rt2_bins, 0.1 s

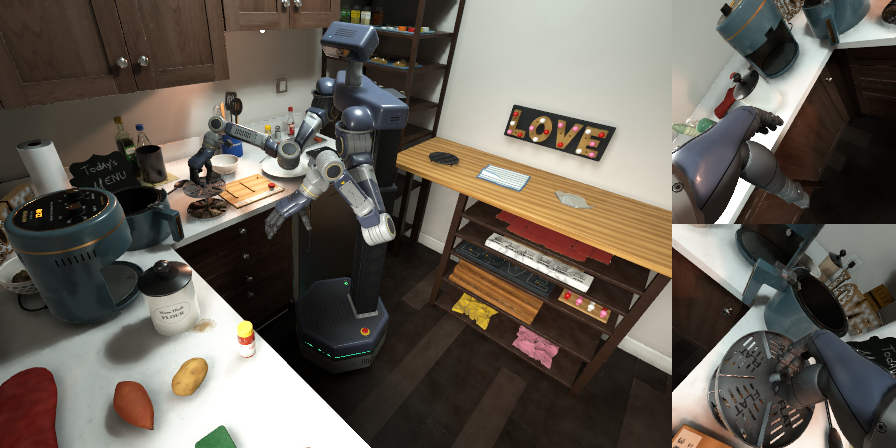R 613 -74 136, -1 0 -100, 83 55 -1, 9, tips 15 34 124, 23 59 125, 6 57 125, -10 43 56, -22 42 51. L 332 414 210, 0 0 -100, -100 0 0, 96, tips 15 12 123, 21 -106 124, 4 -106 125, -13 -107 122, -28 -104 102. Base. Camera 439 1274 818, -23 -79 -56, -97 25 5

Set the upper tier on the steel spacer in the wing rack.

0 128 128 125 128 128 128 255 128 128 128 128 128 128 128 128 128 128 128 128 128 128 128 128 128 128 128 128 128 0 128 128 128 128 128 128 128 128 128 128 128 128 128 128 128 128 128 128
